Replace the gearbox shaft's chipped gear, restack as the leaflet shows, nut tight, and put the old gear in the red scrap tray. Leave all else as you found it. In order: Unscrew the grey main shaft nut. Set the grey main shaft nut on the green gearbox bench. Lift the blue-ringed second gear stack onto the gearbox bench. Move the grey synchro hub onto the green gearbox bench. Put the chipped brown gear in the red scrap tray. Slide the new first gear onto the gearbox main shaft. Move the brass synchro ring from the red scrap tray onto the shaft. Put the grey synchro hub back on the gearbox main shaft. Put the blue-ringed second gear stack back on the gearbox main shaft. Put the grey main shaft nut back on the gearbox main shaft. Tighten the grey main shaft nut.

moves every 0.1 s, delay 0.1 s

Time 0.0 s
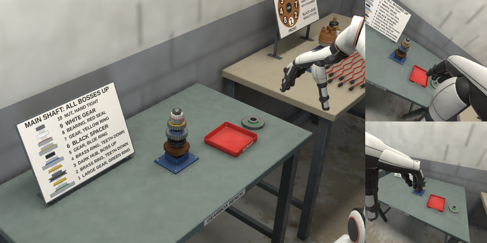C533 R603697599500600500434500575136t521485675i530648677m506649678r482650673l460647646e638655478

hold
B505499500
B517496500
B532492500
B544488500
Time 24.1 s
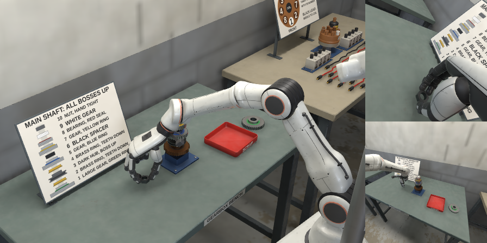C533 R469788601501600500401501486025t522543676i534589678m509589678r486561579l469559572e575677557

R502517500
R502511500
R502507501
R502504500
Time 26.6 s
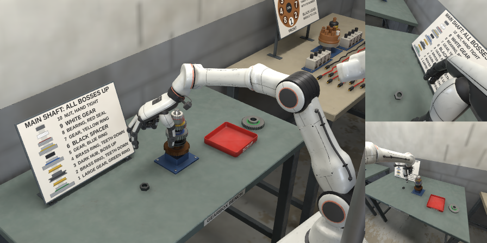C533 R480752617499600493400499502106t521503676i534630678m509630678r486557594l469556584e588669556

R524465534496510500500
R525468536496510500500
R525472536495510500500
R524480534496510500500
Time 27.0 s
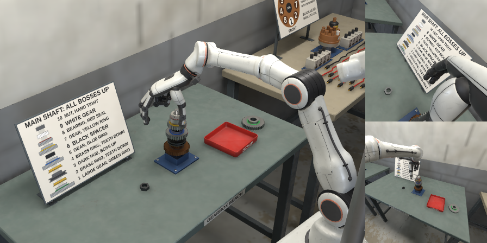C533 R489737631497599487402499517106t521503676i534630678m509630678r486557594l469556584e592669561

R520489529497508500500
R516496523497507500500
R512503517498505500500
R507512509499503500500
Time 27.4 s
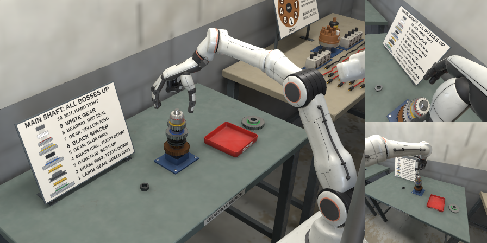C533 R497733643495598482404500529106t521503676i534630678m509630678r486557594l469556584e593672566

R504518504
R502527500
R501535499
R501538499
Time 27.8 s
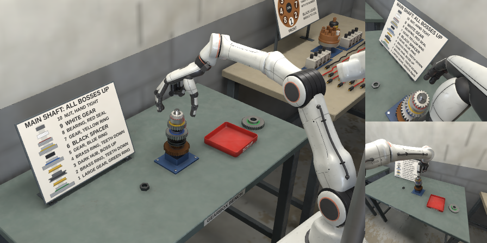C533 R498743645495598481405501531106t521503676i534630678m509630678r486557594l469556584e593672567

R501538499
R501532499
R501525499
R501516499
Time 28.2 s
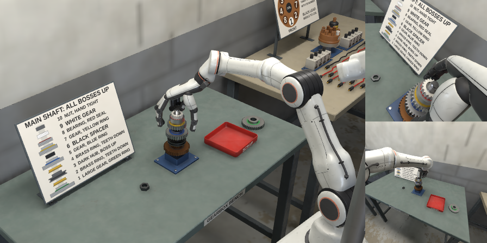C533 R498759645495598481405501531106t521503676i534630678m509630678r486557594l469556585e592674569

R501512499
R501506499
hold
hold
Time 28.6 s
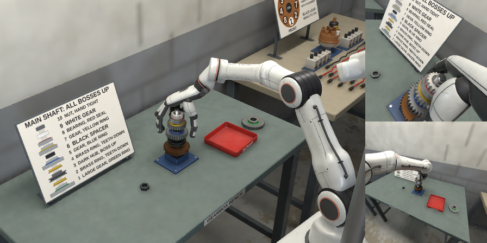C533 R498763645495598482405501531106t521503676i534630678m509630678r486557594l469556585e591675569

hold
R501499500
Rt500507500i500495500m500495500
R502498499t500513500i500489500m500489500
Rt500513500i500488500m500488500
R502498499t500512500i500488500m500488500
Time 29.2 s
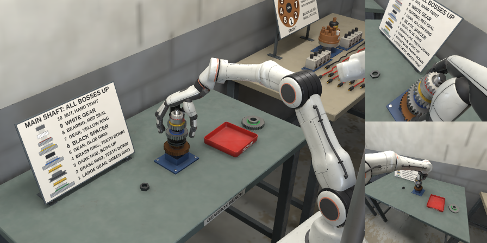C533 R498763645494598482405500531089t521512676i534622678m509623678r486557594l469556585e591674569

Rt500503500i500488500m500488500
Rt500505500i500498500m500498499r500500499
Rt501520498i499493499m500493498r500501496l501500497
Rt502536495i498487499m499488497r500500496l501501496
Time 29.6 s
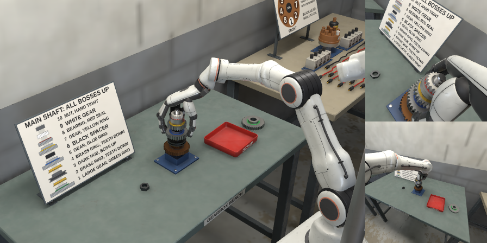C533 R498763645494598482405500531080t521515676i534616678m509616678r486557594l469556584e591674569

Rt503538494i498484498m499485497r500500496
Rt503540493i498479498m499481496r500500496l501501496
Rm500480496r500500496
Rr500501496l501501497
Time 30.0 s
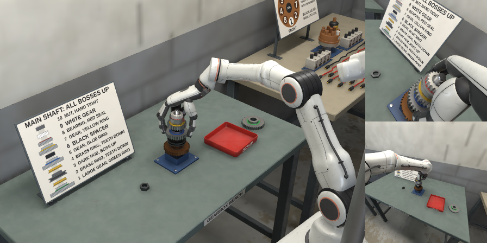C533 R499763645495598482405500531076t521518677i534616678m508616678r486557588l470557579e592674569

Rm500481496r500501496l500501497
hold
R501498500r500501496l500501497
R501496500
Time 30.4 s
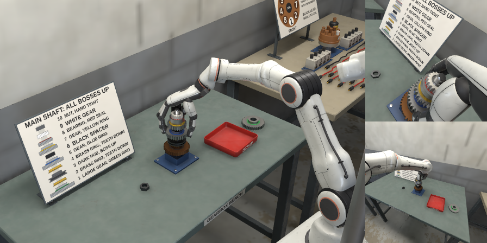C533 R499763645495598482405501531076t521517677i534615678m509615678r486558584l470558576e591674569

R501492500r499501497l500501497
R501487500
R501484500r499502498
hold
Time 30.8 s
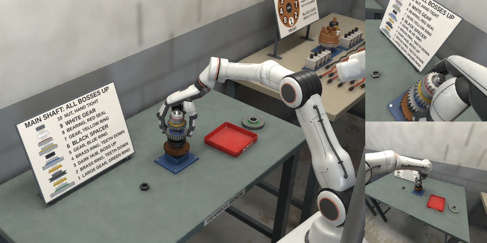C533 R499761645495598481405501531076t521517677i534615678m509615678r486559581l469559573e592674568

R501487500
hold
R501492500
R501492500
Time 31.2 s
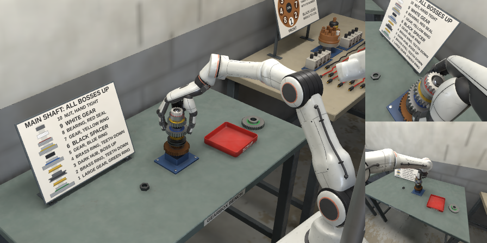C533 R499759645495598482405501531076t521517677i534615678m509615678r485560580l469560573e592673568

R501485500
R501476500
R501469500
R501466500
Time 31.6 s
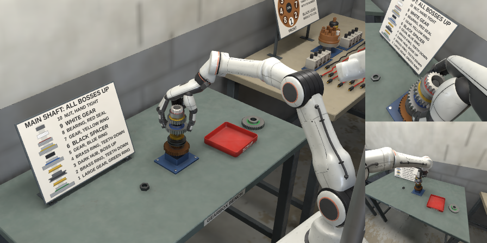C533 R499753645495598482405500531076t521517677i534615678m509615678r485560580l469560573e593672567

R501464500
R501463500
R501463500
R501466500
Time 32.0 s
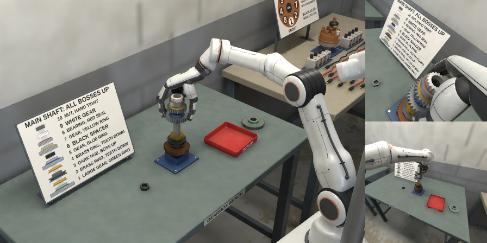C533 R499740645495598482405500531076t521517677i534615678m509615678r485560580l469560573e594671566

R501471499
R499476496
R495481491500499501500
R491485485500498500500
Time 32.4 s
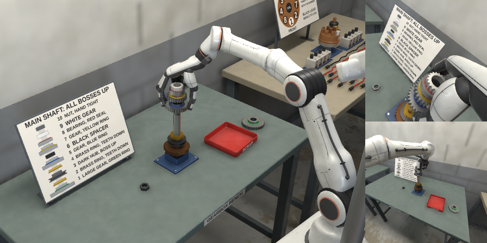C533 R498730644494598482405500531076t521517677i534615678m509615678r485560580l469559572e594671565

R488490480500497500500
R483495475500497500500
R479500469500496500500
R478506466500496500500
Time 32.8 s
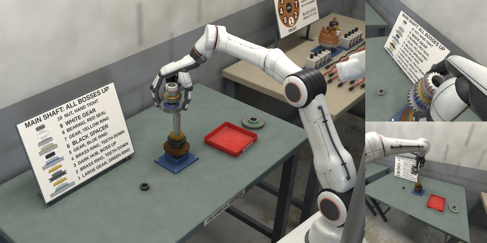C533 R491729635495598482404500527076t521517677i534615678m509615678r485560580l469559572e592669561

R477511465500496501500
R477517465499496501500
R478520467500496501500
R481523470500496501500
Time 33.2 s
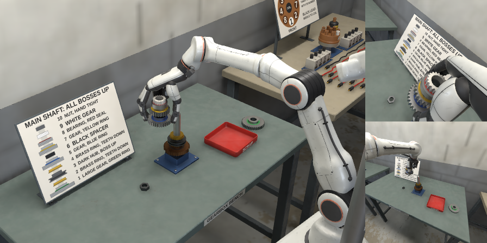C533 R481737620497598481402501521076t521517677i534615678m509615678r485560580l469559572e589668556

R482525471500496501500
R484528475500497500500
R486531478500497500500
R489534482
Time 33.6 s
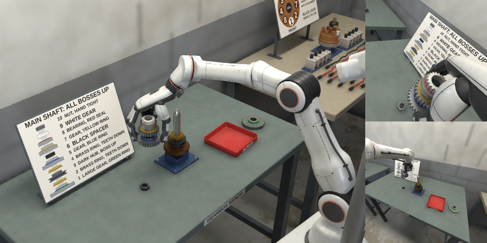C533 R472750608498598481401501515076t520517677i534615678m509615678r485560580l469559572e584670554

R492535485500498501500
R495531490
R498526495
R500520498
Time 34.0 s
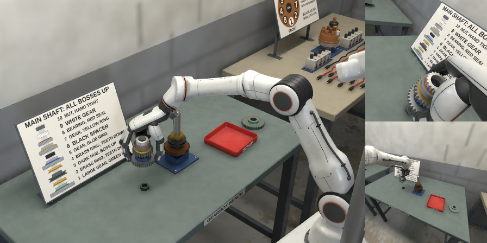C533 R468767602499598481401501512076t520517677i534615678m509615678r485560580l469559572e580672555

R501513499
R502505500
R502499500
hold
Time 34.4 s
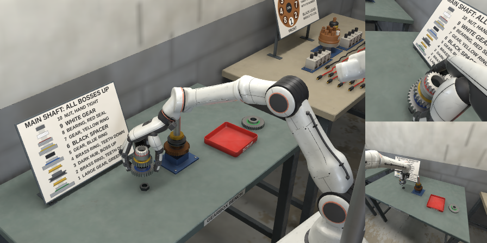C533 R468774602498598481401500512076t520517677i534615678m509615678r485560580l469559572e579673556

hold
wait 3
R502493501
hold
hold
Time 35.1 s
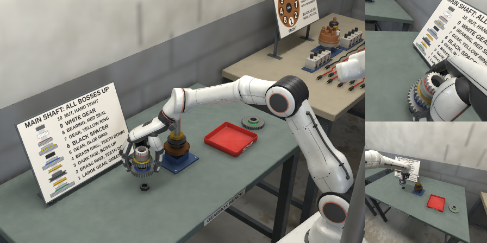C533 R468774602498598481401500513076t520517677i534615678m509615678r485560580l469559572e579673556

hold
R503501499
R504508499
R504515499
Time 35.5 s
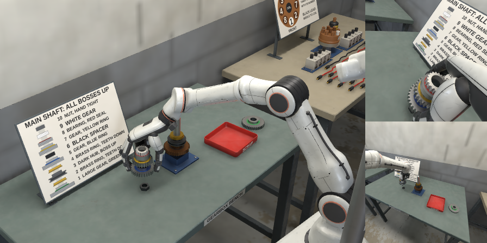C533 R469775601498598481401500512076t520517677i534615678m509615678r485560580l469559572e579674556

R503518500
R503521500
R502520500
R501514500
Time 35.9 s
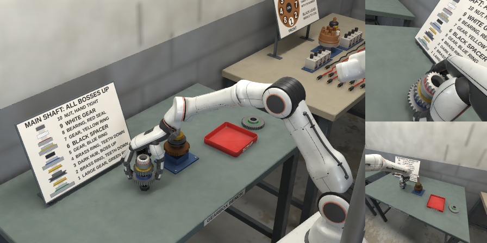C533 R469786601498598481401501512076t520517677i534615678m509615678r485560580l469560572e576677558

R502508500
R502504500
R502501500
R501499500
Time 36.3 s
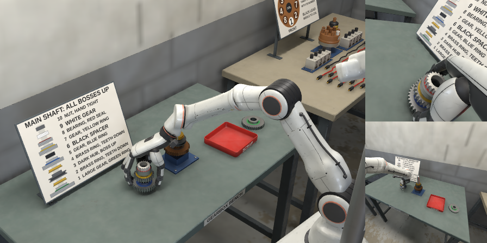C533 R469791601498598481401500512076t520517677i534615678m509615678r485560580l469559572e575678559

hold
hold
R502499499t504531495i498485498m500486497r500501499
R502499499500499500500t501510499i499495499m500495499
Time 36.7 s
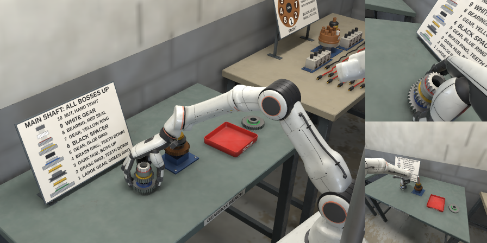C533 R469792601498598481401500513076t520517677i534615678m509615678r485560580l469559572e575678560

Rt500499500i500501500m500501500r500499500
Rt500499500i500501500m500501500r500499500
Rt500498500i500501500m500502500
R502498500t500498500i500502500m500502500
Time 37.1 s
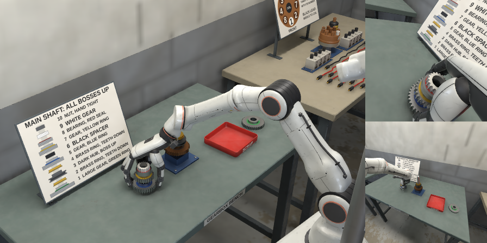C533 R469792601498598481401500512081t520515677i534617678m508618678r486559580l469559572e575678560

R502494500t500494500i500505500m500505500r500500502l500499502
R501487500500501500500t500490500i500511500m500510500r500499506
R501479500t501491500m500510500r500499505l501497507
R501472500i500506500m500506500r500498509l501499504
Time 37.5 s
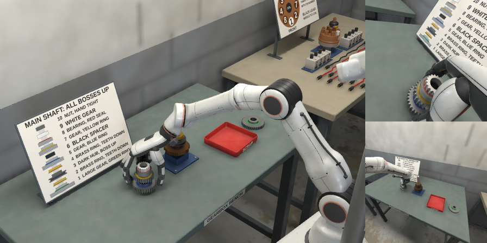C533 R469787601498598481401500513100t521506677i534627678m509627678r486558584l469558575e576677558

R501465500i500501500l501498507
R502461500r500499506l501499506
R502463502l501498504
R504467505499501500500t500501500r500500503l500500502
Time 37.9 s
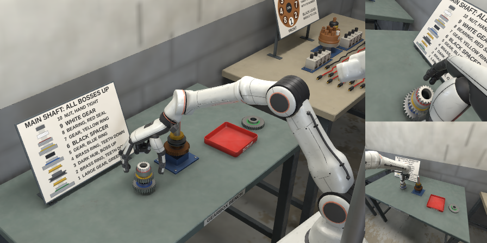C533 R469772601498598482401500513103t521504677i534628678m509629678r486557592l470556583e580672555

R509467512497502500500l500500501
R515462520496504501500
R520461528496506501500l501500501
R523460532495508501500
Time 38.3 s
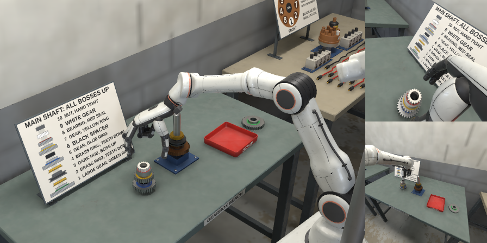C533 R474756609495597477402500519102t521505677i534628678m509629678r486557594l470555584e586670556

R525462535494508501500
R526464537494508501500
R527467538494508501500
R527469537494509501500
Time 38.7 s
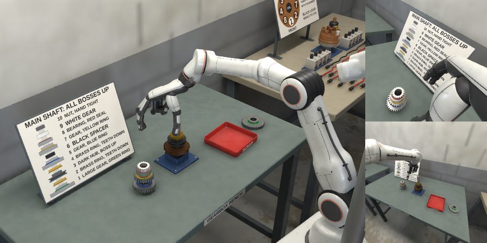C533 R485741624490595470405500531102t521505677i534628678m509629678r486557594l470556585e591669560

R528471539494509502500
R527475536495508502500
R524480532495507502500
R519486525496506502500
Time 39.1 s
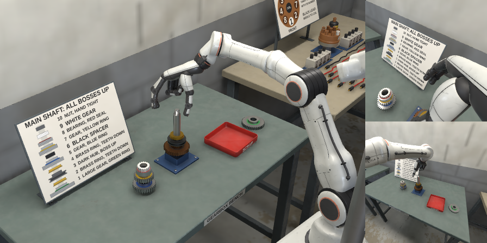C533 R495730640483592464410500543102t521505677i534628678m509629678r486557594l470556585e595671566

R513496518498504501500
R508501510499503500500
R505502504
R502500501
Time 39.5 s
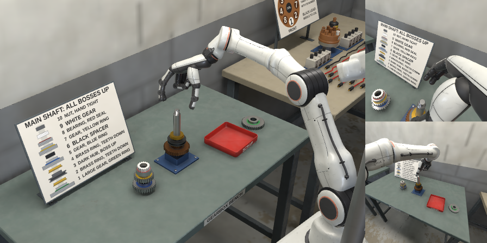C533 R499729645480591463412500547102t521505677i534628678m509629678r486557594l470556585e596672569

hold
hold
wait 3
R500500498
hold
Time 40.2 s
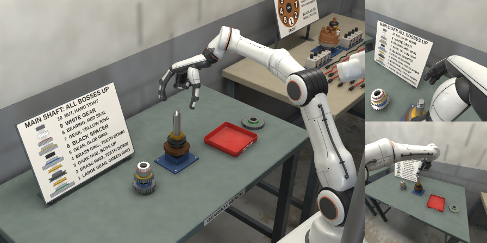C533 R499729645480591463412500547102t521505677i534628678m509629678r486557594l470556585e596672569

hold
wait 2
Rt500498500i499503500m500492498
Rt500492500i495510500m499468487
Rt500485500i491515500m499440457
